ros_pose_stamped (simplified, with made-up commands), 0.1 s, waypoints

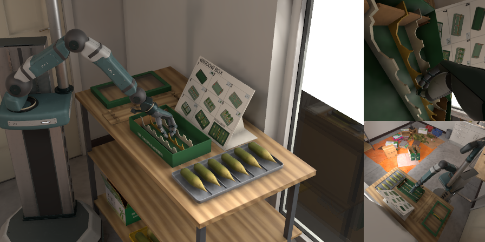R 156 642 886, 49 20 -85, -51 86 -9, 7, tips 16 36 125, 22 58 125, 4 57 124. Base. Camera 2104 491 2199, -84 9 -54, 11 99 0
pose: {position: {x: 0.1557, y: 0.6425, z: 0.8861}, orientation: {x: -0.267, y: 0.924, z: 0.027, w: 0.272}}
gripper: {position: 0.0069}
thumb: {thumb_x: 0.0159, thumb_y: 0.0355, thumb_z: 0.1245}
index: {index_x: 0.0217, index_y: 0.0579, index_z: 0.1246}
middle: {middle_x: 0.0043, middle_y: 0.0570, middle_z: 0.1242}
base: {forward: 0.0000, left: 0.0000, turn_left: 0.000}

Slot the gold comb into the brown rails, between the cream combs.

pose: {position: {x: 0.1560, y: 0.6425, z: 0.8893}, orientation: {x: -0.266, y: 0.923, z: 0.034, w: 0.275}}
gripper: {position: 0.0152}
thumb: {thumb_x: 0.0153, thumb_y: 0.0312, thumb_z: 0.1247}
index: {index_x: 0.0237, index_y: 0.0619, index_z: 0.1256}
middle: {middle_x: 0.0059, middle_y: 0.0634, middle_z: 0.1255}
